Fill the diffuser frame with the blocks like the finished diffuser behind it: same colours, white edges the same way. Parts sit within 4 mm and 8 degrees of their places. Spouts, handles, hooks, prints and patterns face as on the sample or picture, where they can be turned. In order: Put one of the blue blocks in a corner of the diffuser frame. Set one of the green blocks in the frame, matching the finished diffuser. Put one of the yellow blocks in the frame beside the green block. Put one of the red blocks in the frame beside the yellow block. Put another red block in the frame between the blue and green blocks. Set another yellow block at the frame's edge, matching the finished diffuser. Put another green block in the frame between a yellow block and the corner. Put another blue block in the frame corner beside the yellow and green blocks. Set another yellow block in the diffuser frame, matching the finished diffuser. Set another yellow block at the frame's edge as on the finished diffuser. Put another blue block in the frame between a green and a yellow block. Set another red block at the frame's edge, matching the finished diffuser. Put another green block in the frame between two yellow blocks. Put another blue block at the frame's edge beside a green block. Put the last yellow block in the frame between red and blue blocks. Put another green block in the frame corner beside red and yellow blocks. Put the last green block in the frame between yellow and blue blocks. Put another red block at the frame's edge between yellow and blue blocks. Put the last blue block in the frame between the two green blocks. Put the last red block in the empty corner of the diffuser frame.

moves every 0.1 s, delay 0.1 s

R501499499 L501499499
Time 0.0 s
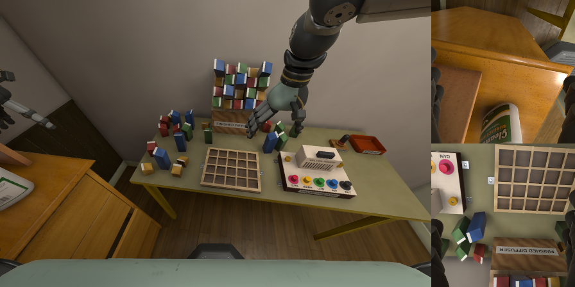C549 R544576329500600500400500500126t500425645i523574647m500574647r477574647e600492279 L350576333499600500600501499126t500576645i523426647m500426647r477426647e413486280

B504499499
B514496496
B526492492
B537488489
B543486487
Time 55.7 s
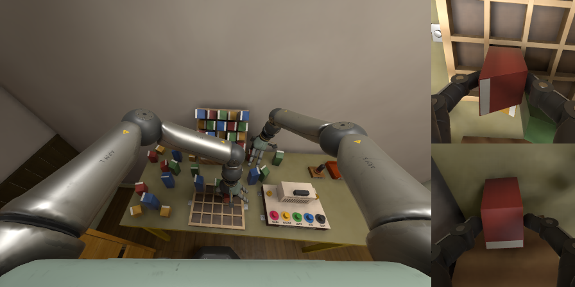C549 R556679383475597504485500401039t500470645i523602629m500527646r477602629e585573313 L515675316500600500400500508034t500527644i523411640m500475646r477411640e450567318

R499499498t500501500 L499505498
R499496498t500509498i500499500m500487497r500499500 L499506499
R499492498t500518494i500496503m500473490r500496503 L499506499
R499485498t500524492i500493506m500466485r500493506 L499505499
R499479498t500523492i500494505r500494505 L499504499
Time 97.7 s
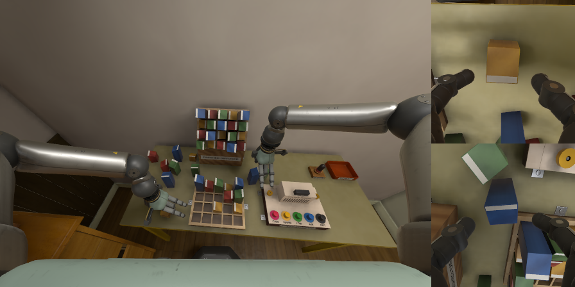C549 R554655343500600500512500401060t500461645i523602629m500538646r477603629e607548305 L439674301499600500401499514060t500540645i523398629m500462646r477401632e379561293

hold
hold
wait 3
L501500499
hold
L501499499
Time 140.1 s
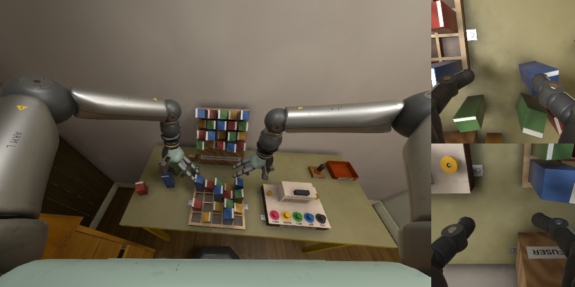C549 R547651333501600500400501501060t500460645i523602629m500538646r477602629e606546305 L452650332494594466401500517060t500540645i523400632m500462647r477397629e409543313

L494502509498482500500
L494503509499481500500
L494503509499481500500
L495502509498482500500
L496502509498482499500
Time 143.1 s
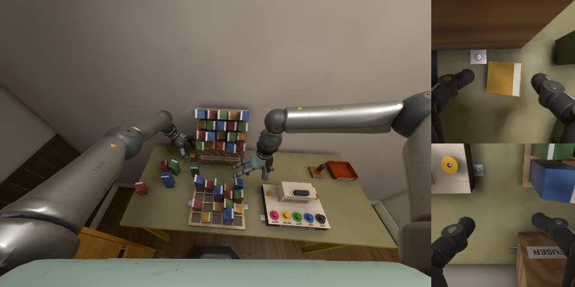C549 R547651333501600500400501501060t500460645i523602629m500538646r477602629e606546305 L463676383549587491483499402060t500540645i523400632m500462647r477398629e433579315

hold
Lr500501501
hold
L499498497500501500500
L499503496t500497500i500497497m500503500r500499499
L499513495t500493500m500507500
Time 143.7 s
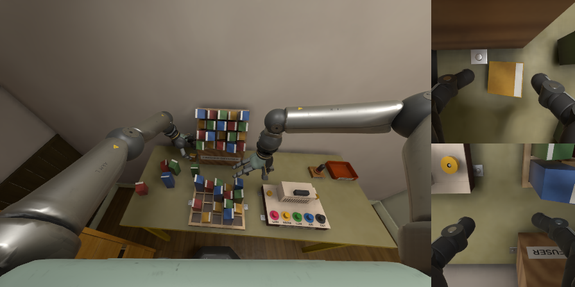C549 R547651333501600500400501501060t500460645i523602629m500538646r477602629e606547305 L463677383549587491482499402060t500540645i523400632m500462647r477399630e434580315

L499518495t500490500m500510500
L500516496t500488500i500497497m500512500
L500509496501501500500t500497499m500504499
L500504496t500489498i500499499m500516496r500503503
L500501497t500498500i500496497m500501500r500499500e498502499
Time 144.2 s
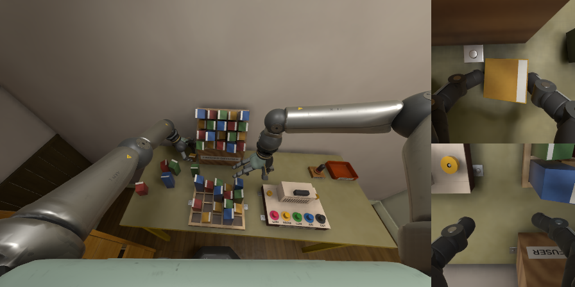C549 R547651333501600500400501501060t500460645i523602629m500538646r477602629e606547305 L463685383548587490481499402039t500530645i523401632m500473647r477398629e439588312

Lt500498500m500502500e498500500
L499498496t500490497i500498498m500515496r500503502
L500495497t500481493i500503503m500528489r500505505
L500489497t500477492i500506505m500533486r500507506
L500480497i500506505r500506505
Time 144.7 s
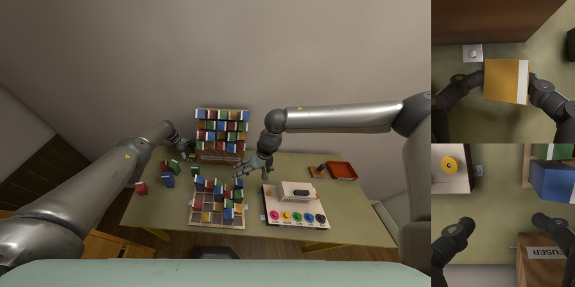C549 R547651333501600500400501501060t500460645i523602629m500538646r477602629e606547305 L463685383548587490481500402035t500528644i523400631m500475646r477402633e438587313

L499476497t500477492i500506505m500533485r500506505
L499477496i500506505r500505504
L500483496i500507505r500504503
L500491497
L500497497
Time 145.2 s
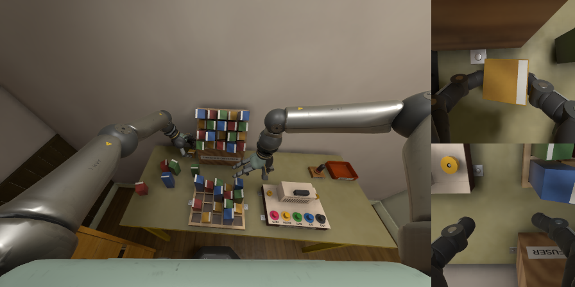C549 R547651333501600500400501501060t500460645i523602629m500538646r477602629e606547305 L463675383548587491481500402034t500527644i523408638m500475646r477410639e430577316

hold
hold
Li500502501
hold
L499499495
Li500503501
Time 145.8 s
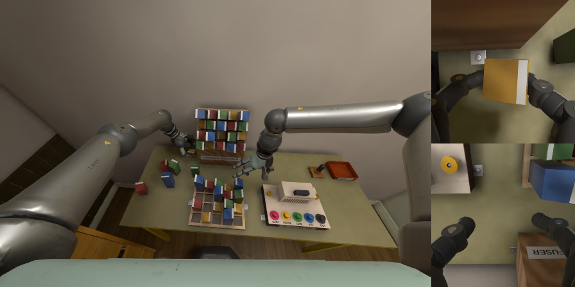C549 R547651333501600500400501501060t500460645i523602629m500538646r477602629e606547305 L463675382548587490481500402034t500527644i523413641m500475646r477411640e430577316

hold
Li500504502
Li500505502r500501500
L500499496
L500501490
L498501483500501500500i500503501m500534485r500504502
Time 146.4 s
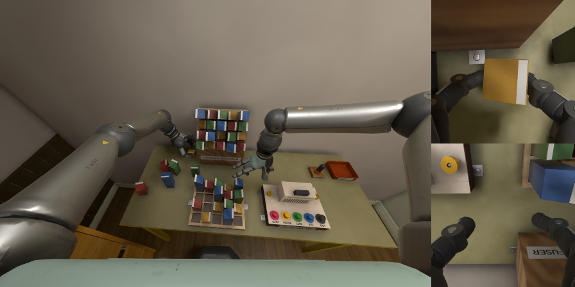C549 R547651333501600500400501501060t500460645i523602629m500538646r477602629e606547305 L463675382548587490481500402034t500527644i523420644m500475646r477412641e429576315

L493492479500506500500r500506503
L489481479500511500500
L486472482500514500500r500505503
L484468484500517500500r500505502
L483467486500519500500
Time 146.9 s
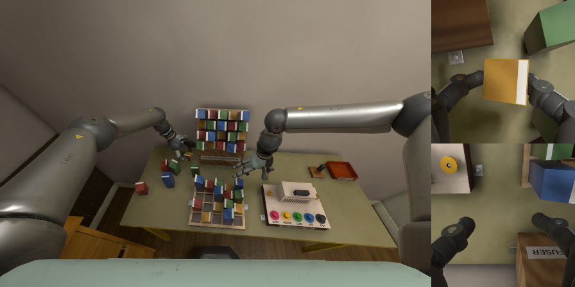C549 R547651333501600500400501501060t500460645i523602629m500538646r477602629e607547305 L459669373546587484467500406034t500527644i523422645m500475646r477418643e416568314

L484470485499519500500
L485477485499519500500
L485484486500519500500
L486490486500519500500
L487493486499519500500e521497505
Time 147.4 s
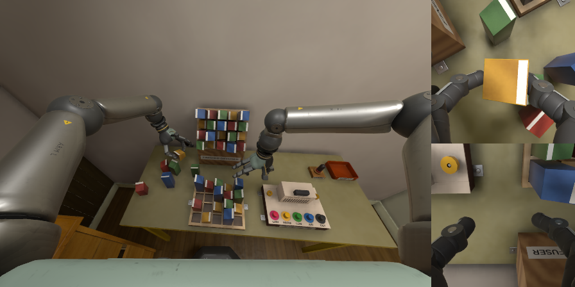C549 R547651333501600500400501501060t500460645i523602629m500538646r477602629e606547305 L450655366538587469436500423034t500527644i523422645m500475646r477422645e417555316

L488495487499519500500e522499506
L488496487500519501500e519498504
L488496486500519501500e519501503
L490496486500518500500e519508504
L490497486500519500500e522514504
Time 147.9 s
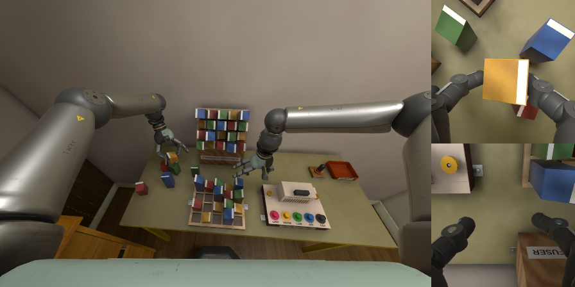C549 R547651333501600500400501501060t500460645i523602629m500538646r477602629e606546305 L442653359524587457413500451034t500527644i523422645m500475646r477422645e424552318

L491497486499519500500e522511503
L492497487499518500500e517505502
L492497487500519500500e509497502
L493497486500519500500e505493501
L493496485500519501500
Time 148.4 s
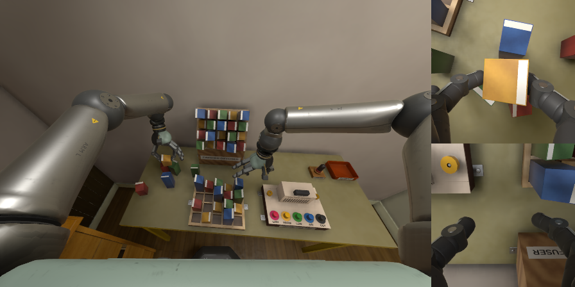C549 R547651333501600500400501501060t500460645i523602629m500538646r477602629e606546305 L437651353508587451401500484034t500527644i523422645m500475646r477422645e429553318

L494496486500518500500
L495496488500518500500
L495496488500519500500
L497497488500518500500
L497497488500518500500
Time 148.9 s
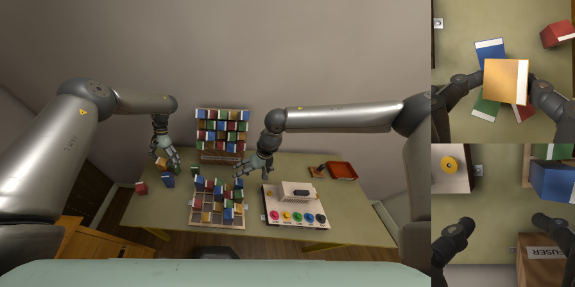C549 R547651333501600500400501501060t500460645i523602629m500538646r477602629e606546305 L434650347490587452402500520034t500527644i523422645m500475646r477422645e428546318

L498496488500519500500
L498496489500518500500
L499496489500519500500
L500497489500518500500
L501498490500518500500
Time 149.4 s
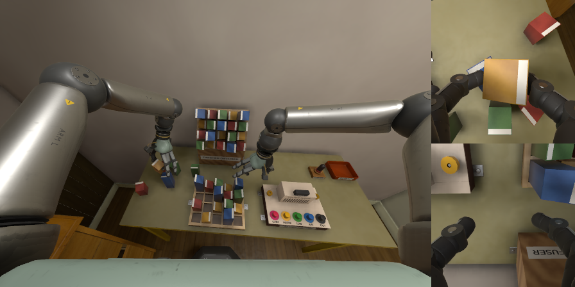C549 R547651333501600500400501501060t500460645i523602629m500538646r477602629e606546305 L432648342474587458415500553034t500527644i523422645m500475646r477422645e427538317

L501498490500518500500
L501498490500518500500
L502499489500519500500
L503499490500518500500e500496499
L504498490500519499500e497501500
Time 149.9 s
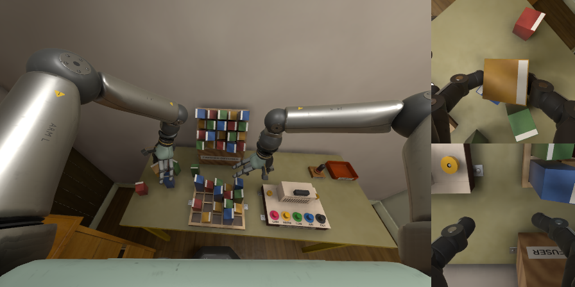C549 R547651333501600500400501501060t500460645i523602629m500538646r477602629e606546305 L432648337460587469439500579034t500527644i523422645m500475646r477422645e428532316

L503498490500518500500
L504499490500518500500
L506499491500519500500
L506498491500519500500
L506498491500518500500
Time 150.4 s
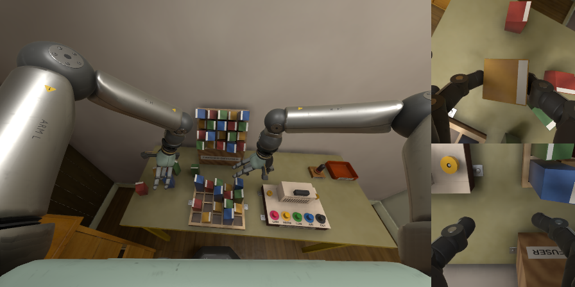C549 R547651333501600500400501501060t500460645i523602629m500538646r477602629e606547305 L435648333452587485471500596034t500527644i523422645m500475646r477422645e428530315

L507499491500518499500
L508499491500518499500
L508498491500519500500
L508498491500519500500
L509499492500518500500
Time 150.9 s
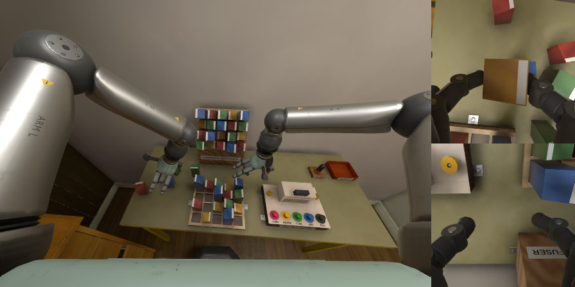C549 R547651333501600500400501501060t500460645i523602629m500538646r477602629e606547305 L439647329450587502506501600034t500527644i523422645m500475646r477422645e432526314

L510499492500518500500e501503501
L510498492500518500500e498506502
L510499492501518500500e504501501
L511499492501518500500e510497500
L512499492500519500500
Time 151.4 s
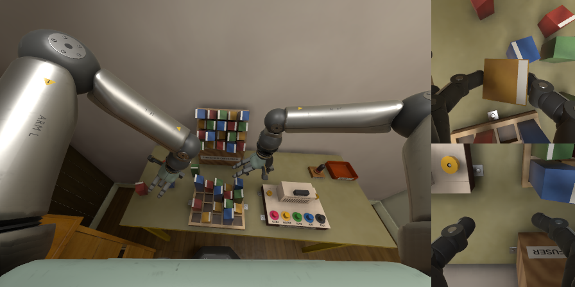C549 R547651333501600500400501501060t500460645i523602629m500538646r477602629e606547305 L444647326454587520540500592034t500527644i523422645m500475646r477422645e434526315

L514498493500519500500
L514498493500518500500
L514498494500518499500
L514499494500518499500
L514499493500518500500
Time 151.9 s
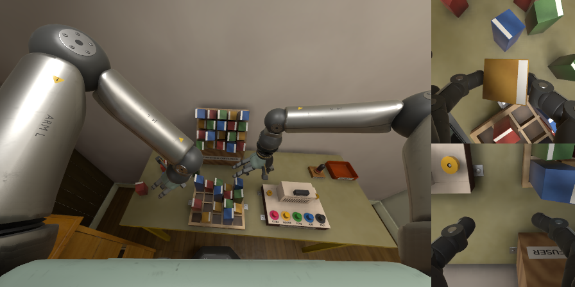C549 R547651333501600500400501501060t500460645i523602629m500538646r477602629e606546305 L452646323464587534570501572034t500527644i523422645m500475646r477422645e439525315

L516499493500519500500
L517499494500519500500
L517499494500518500500e500504502
L517499495500518500500e494509503
L517499496501518499500e492508503
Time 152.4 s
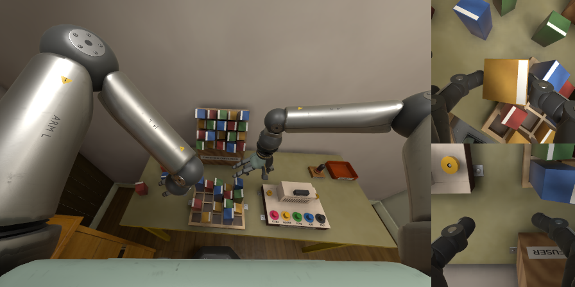C549 R547651333501600500400501501060t500460645i523602629m500538646r477602629e606547305 L461646320478587544590501543034t500527644i523422645m500475646r477422645e442525315

L518499495501518499500
L519499495500519500500
L520501495500518500500e490510503
L519505496500517499500e485519504
L515514497500514499500e487525505
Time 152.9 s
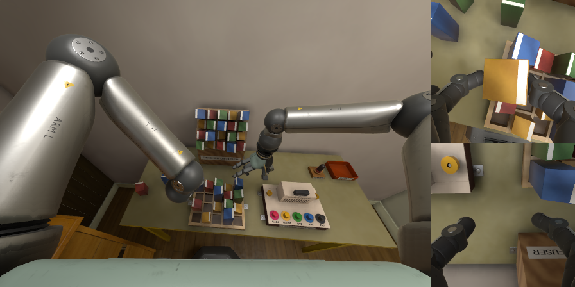C549 R547651333501600500400501501060t500460645i523602629m500538646r477602629e606547305 L473647319495587549600501509034t500527644i523422645m500475646r477422645e440529316

L511523498500510500500e486535507
L506536498500506500500e483552508
L502547499e476564503
L499548499e469568496
L498544499e467562490
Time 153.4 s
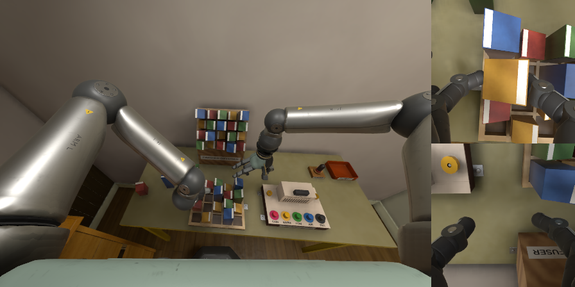C549 R547651333501600500400501501060t500460645i523602629m500538646r477602629e606547305 L479663318503587549600501492034t500527644i523422645m500475646r477422645e432552319

L498532498e477541490
L498519498e485523492
L500507498501500499500e490510496
L501501499e496503498
hold
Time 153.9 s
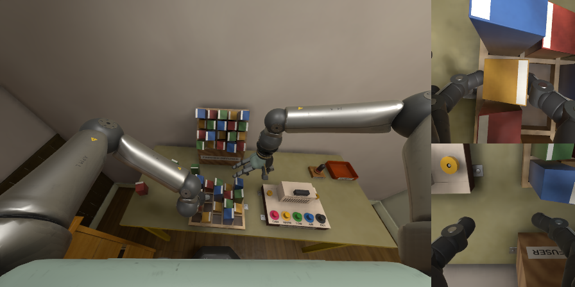C549 R547651333501600500400501501060t500460645i523602629m500538646r477602629e606546305 L478678318503587549600501492034t500527644i523422645m500475646r477422645e422572315

hold
hold
hold
L499499499
L499499500
hold
